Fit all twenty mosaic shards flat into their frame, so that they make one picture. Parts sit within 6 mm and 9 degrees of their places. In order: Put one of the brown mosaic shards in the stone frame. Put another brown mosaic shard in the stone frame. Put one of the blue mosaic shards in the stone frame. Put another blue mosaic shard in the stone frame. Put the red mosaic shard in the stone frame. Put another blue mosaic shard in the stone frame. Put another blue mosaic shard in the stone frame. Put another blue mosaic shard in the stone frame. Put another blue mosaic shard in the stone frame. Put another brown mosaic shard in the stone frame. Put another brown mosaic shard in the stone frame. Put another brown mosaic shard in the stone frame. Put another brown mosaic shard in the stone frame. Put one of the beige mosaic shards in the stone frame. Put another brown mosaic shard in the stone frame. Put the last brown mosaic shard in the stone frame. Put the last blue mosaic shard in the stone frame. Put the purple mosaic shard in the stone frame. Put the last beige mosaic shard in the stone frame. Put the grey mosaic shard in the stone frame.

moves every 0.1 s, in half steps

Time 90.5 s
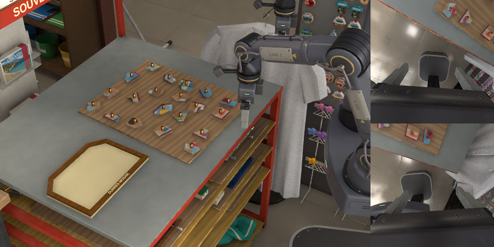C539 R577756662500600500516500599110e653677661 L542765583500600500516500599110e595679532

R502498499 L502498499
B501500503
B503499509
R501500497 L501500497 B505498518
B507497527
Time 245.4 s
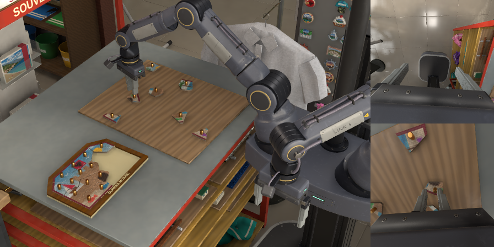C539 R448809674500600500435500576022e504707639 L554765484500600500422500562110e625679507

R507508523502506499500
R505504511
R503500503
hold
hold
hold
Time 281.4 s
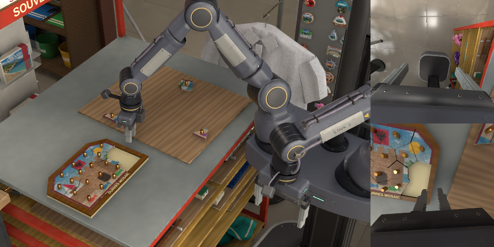C539 R453805604493600502531500595023e509690606 L554765484500600500422500562110e625679507

R571498522499538496500
R569498522499538498500
R571498522499538498500
R569498522499538498500
R566498521498538499500
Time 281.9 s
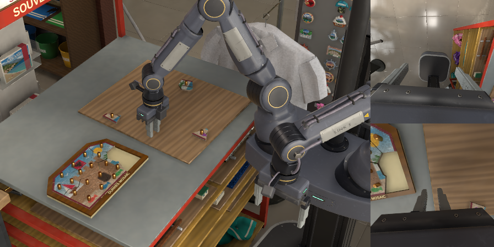C539 R471805610496600503564500577023e519683609 L554765484500600500422500562110e625679507

R568498520497538497500
R569498522499538496500
R569500522499538498500
R566500521498538499500
R568500520498538499500
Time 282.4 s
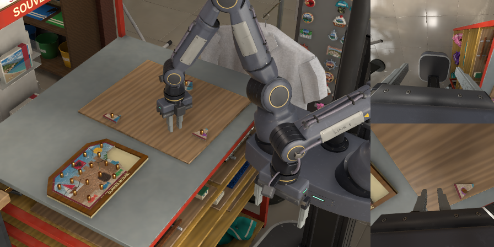C539 R489805616499600502587500549023e529679613 L554765484500600500422500562110e624679507

R571502522498538499500
R566506521498538499500
R564508521498538499500
R562512520499534498500
R552514516500530500500
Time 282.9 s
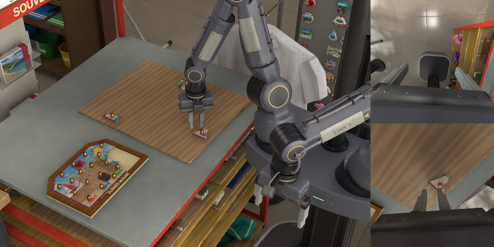C539 R506808621500600501599500517023e537677618 L554765484500600500422500562110e624679507

R537512512498520501500
R523508508500512500500
hold
R504500501
hold
hold
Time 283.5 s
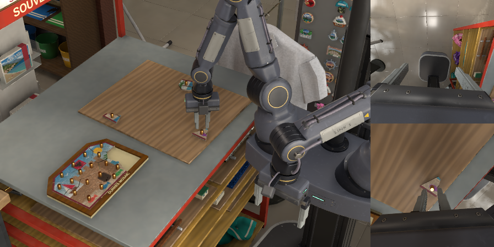C539 R510809622500600501600500509023e537677618 L554765484500600500422500562110e624679507

R502510499498500501500
R502520501
R501524502
R502524501
R502520501
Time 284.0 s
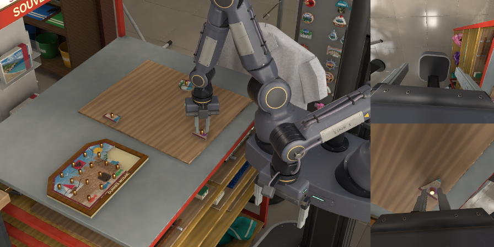C539 R510815622500600500600500508023e528680615 L554765484500600500422500562110e624679507

R502514501
R502506501
hold
hold
R502498499500500500477
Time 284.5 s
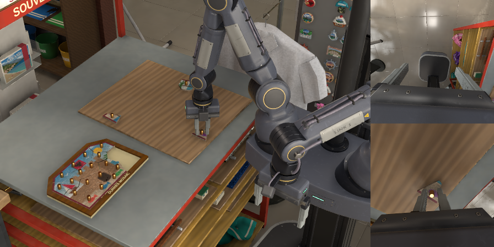C539 R510817622500600500600500509023e525681615 L554765484500600500422500562110e624679507

hold
hold
hold
hold
R502498501
hold
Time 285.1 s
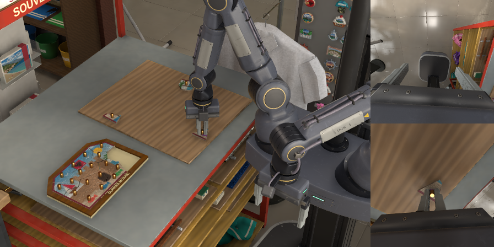C539 R510817622500600500600500509010e525681615 L554765484500600500422500562110e624679507

hold
R502480499
R499460498500498500500
R489448491500490500500
R477446484500480500500
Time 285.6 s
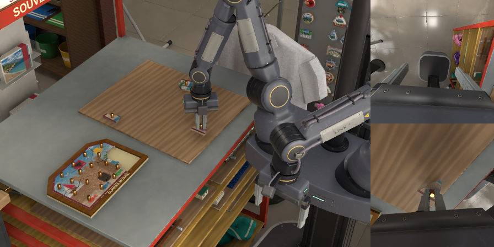C539 R508808621500600500599500514010e536677617 L555765484500600500422500562110e624679507

R463460479500470500500
R456476475500464500500
R454490471500464500500
R454494471500464500500
R453496472501462502500
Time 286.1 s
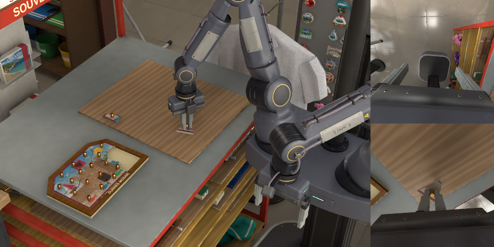C539 R496803614500600500589500546010e536677617 L554765484500600500422500562110e624679507

R453498472501462502500
R455498473500464500500
R455498473498464501500
R457498473498462501500
R455498473500462500500
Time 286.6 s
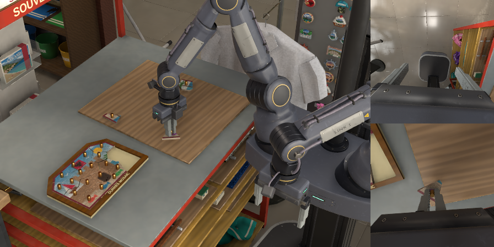C539 R483803606500600500567500574010e527679610 L554765484500600500422500562110e625679507

R453498472501462502500
R454498471501464502500
R457498473500464500500
R455500473500462500500
R453500472498462501500
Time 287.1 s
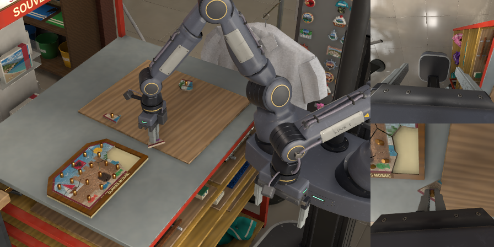C539 R469804598500600500536500593010e519683605 L554765484500600500422500562110e625679507

R454500471498464501500
R455502473501464502500
R455504473501464502500
R455508473500464500500
R455510473500464500500
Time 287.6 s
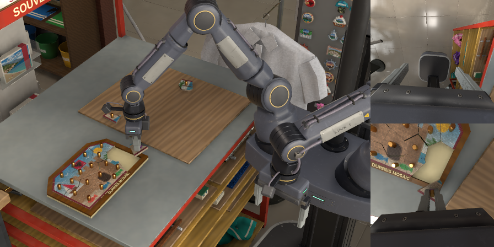C539 R456805590500600500502500600010e510689600 L554765484500600500422500562110e625679507

R460516476501468502500
R467518478501472502500
R477514486500480500500
R487508491498488501500
hold
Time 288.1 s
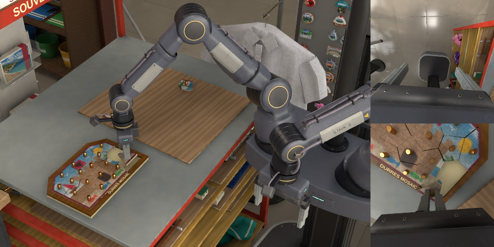C539 R449810586500600500482500598010e503695598 L554765484500600500422500562110e625679507

hold
hold
hold
R502508501
R502518501
R502524501
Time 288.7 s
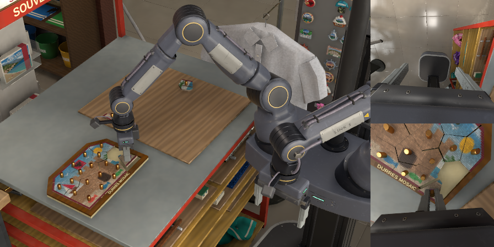C539 R449812586500600500483500598010e502696597 L554765484500600500422500562110e625679507

R504522499
R503516497
R503510495
R503506497
R504502499500500500513
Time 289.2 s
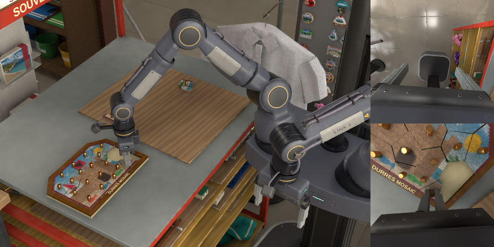C539 R449817585500600500483500598010e500698596 L554765484500600500422500562110e625679507

hold
hold
hold
hold
hold
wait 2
